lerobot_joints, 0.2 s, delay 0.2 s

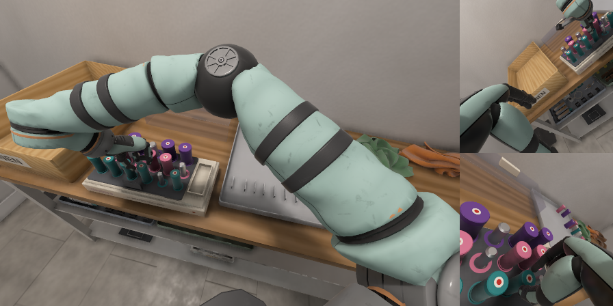R joints 120 15 -102 69 -125 129 -73, 521 6 922, 0 0 -100, 14 -99 0, 15, tips 13 21 104, 12 58 105, 5 38 53. L joints -23 102 58 99 141 -87 11, 439 432 1094, 0 0 -100, -87 50 0, 81, tips 13 10 103, 18 -89 104, 3 -90 105. Torso joints 182. Base. Head -27 37. Camera 177 -37 1298, 57 -37 -73, -44 -89 10
{"right_j1.pos": 120.3, "right_j2.pos": 15.0, "right_j3.pos": -101.9, "right_j4.pos": 68.8, "right_j5.pos": -125.3, "right_j6.pos": 129.1, "right_j7.pos": -73.1, "right_grip.pos": 18, "right_thumb_x.pos": 13.0, "right_thumb_y.pos": 20.7, "right_thumb_z.pos": 104.2, "right_index_x.pos": 12.4, "right_index_y.pos": 58.1, "right_index_z.pos": 105.4, "right_middle_x.pos": 5.3, "right_middle_y.pos": 37.8, "right_middle_z.pos": 53.1, "left_j1.pos": -23.5, "left_j2.pos": 101.9, "left_j3.pos": 57.5, "left_j4.pos": 99.2, "left_j5.pos": 141.5, "left_j6.pos": -87.4, "left_j7.pos": 11.0, "left_grip.pos": 100, "left_thumb_x.pos": 12.7, "left_thumb_y.pos": 10.4, "left_thumb_z.pos": 103.3, "left_index_x.pos": 17.8, "left_index_y.pos": -89.0, "left_index_z.pos": 104.3, "left_middle_x.pos": 3.4, "left_middle_y.pos": -89.5, "left_middle_z.pos": 105.2, "t1.pos": 181.5, "forward.pos": 0.0, "left.pos": 0.0, "turn_left.pos": 0.0, "pan.pos": -27.0, "tilt.pos": 36.8}

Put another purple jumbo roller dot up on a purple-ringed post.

{"right_j1.pos": 122.3, "right_j2.pos": 25.3, "right_j3.pos": -100.8, "right_j4.pos": 79.8, "right_j5.pos": -126.5, "right_j6.pos": 130.9, "right_j7.pos": -73.5, "right_grip.pos": 28, "right_thumb_x.pos": 13.0, "right_thumb_y.pos": 15.0, "right_thumb_z.pos": 104.2, "right_index_x.pos": 12.4, "right_index_y.pos": 63.7, "right_index_z.pos": 105.4, "right_middle_x.pos": 5.3, "right_middle_y.pos": 36.6, "right_middle_z.pos": 60.4, "left_j1.pos": -23.6, "left_j2.pos": 102.1, "left_j3.pos": 57.2, "left_j4.pos": 99.4, "left_j5.pos": 141.3, "left_j6.pos": -86.9, "left_j7.pos": 10.9, "left_grip.pos": 100, "left_thumb_x.pos": 12.7, "left_thumb_y.pos": 10.3, "left_thumb_z.pos": 103.3, "left_index_x.pos": 17.8, "left_index_y.pos": -89.0, "left_index_z.pos": 104.3, "left_middle_x.pos": 3.4, "left_middle_y.pos": -89.5, "left_middle_z.pos": 105.3, "t1.pos": 183.0, "forward.pos": 0.0, "left.pos": -0.2, "turn_left.pos": 0.0, "pan.pos": -27.0, "tilt.pos": 36.8}
